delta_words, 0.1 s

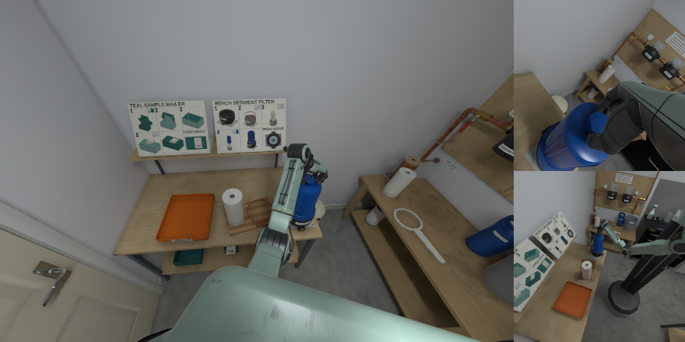R 262 646 567, 0 100 0, 92 0 40, 45, tips 21 26 148, 27 89 150, 5 91 150, -16 88 146. Base. Head -75 46. Camera 1020, 0 72 70, 100 0 0

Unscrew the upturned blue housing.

R right 2 up 1 away 1 ccw 20 close 15t502538488i500476494m501486497r500496500 B500500500 E501500
